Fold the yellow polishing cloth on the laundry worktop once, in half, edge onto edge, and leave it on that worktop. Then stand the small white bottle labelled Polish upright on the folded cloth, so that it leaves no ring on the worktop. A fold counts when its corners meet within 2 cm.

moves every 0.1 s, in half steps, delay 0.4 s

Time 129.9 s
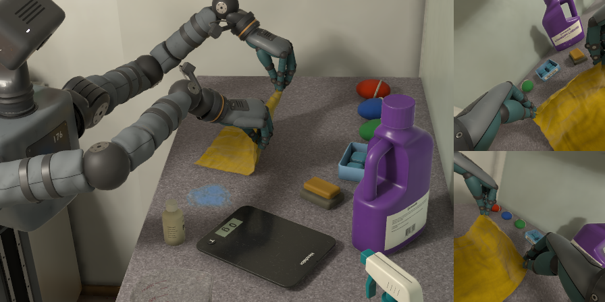C530 R505692600521592533595473514000t515542626i521553626m503549627r487547622l472549609e440659520 L521688649517598491414520546000t513459626i522451625m504451626r487453621l472451610e442686668

R445518519503494503500 L446518521498530499500
R453528517502494501500 L451528519498528499500
R466528511502494501500 L464530514500522500500
R479522506 L477524508500514500500
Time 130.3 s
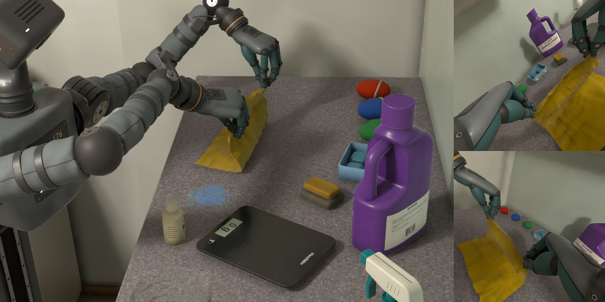C530 R491691606516591537596477516000t515542626i521553626m503549627r487547622l472549609e439654519 L511689654518597485427523564000t513459626i522451625m504451626r487453621l472451610e440691668

R490512501 L488512503
R494504500500498500500 L494504500500502500500
hold
hold
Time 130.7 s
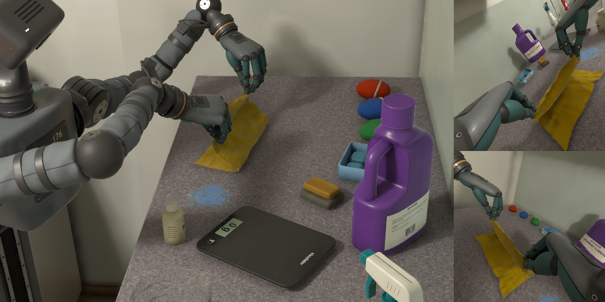C530 R484696609514591539595477519000t515542626i521553626m503549627r487547622l472549609e439656519 L503695657516597481438525575000t513459626i522451625m504451626r487453621l472451610e438696667

hold
hold
hold
R499498498
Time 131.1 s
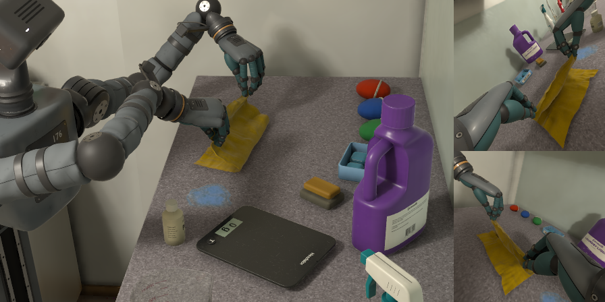C530 R484697609513591539595478520000t515542626i521553626m503549627r487547622l472549609e439657518 L503696657516597481439525575000t513459626i521451625m504451626r487453621l472451610e437696667

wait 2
R496506499 L503504497500502500500
R496516499500498500500 L511514495500506500500
R494524502500496500500 L511522495500508500500
R494526502 L503528497500508500500
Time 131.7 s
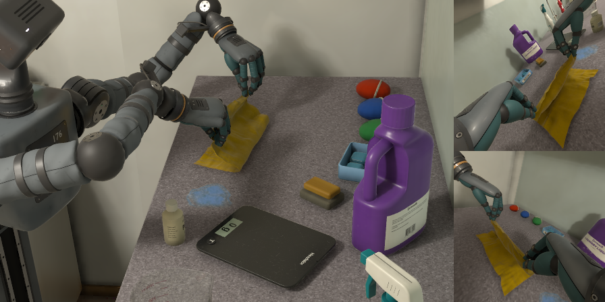C530 R484697609513591539595478520000t515542626i521553626m503549627r487547622l472549609e439656518 L503696658515597481439525575000t513459626i521451625m504451626r487453621l472451610e437696667

R492524500500496500500 L498526501502506499500
R492520500 L494522502502504499500
R494510500 L494512502
hold
